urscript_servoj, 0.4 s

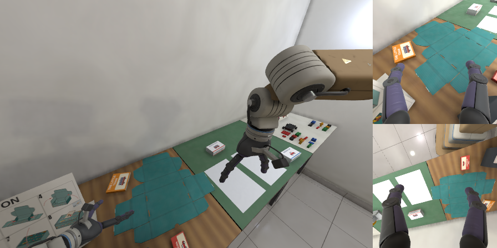R joints 130 39 -104 123 -84 32 82, 319 -258 364, 0 0 -100, 0 100 0, 126, tips 0 -74 146, 0 74 147. L joints -3 35 -18 120 -26 -37 132, 432 199 153, 74 -41 -54, -48 -88 1, 126, tips 0 75 146, 0 -74 147. Torso joints 579. Base. Head -13 30. Camera 107 -21 694, 84 -20 -50, -23 -97 0
servoj([2.2766, 0.6797, -1.8120, 2.1386, -1.4599, 0.5627, 1.4255]) # right
rq_move(0) # right
set_thumb([0.000, -0.074, 0.146]) # right
set_index([0.000, 0.074, 0.147]) # right
servoj([-0.0531, 0.6105, -0.3136, 2.0927, -0.4525, -0.6521, 2.3044]) # left
rq_move(0) # left
set_thumb([0.000, 0.075, 0.146]) # left
set_index([0.000, -0.074, 0.147]) # left
set_torso([0.579])
set_base([0.000, 0.000, 0.0000])
set_head([-0.2316, 0.5152])

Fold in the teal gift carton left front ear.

servoj([2.2773, 0.6796, -1.8112, 2.1406, -1.4600, 0.5632, 1.4275]) # right
servoj([-0.0552, 0.6112, -0.3129, 2.0941, -0.4513, -0.6513, 2.3036]) # left
set_base([0.017, -0.002, -0.0229])
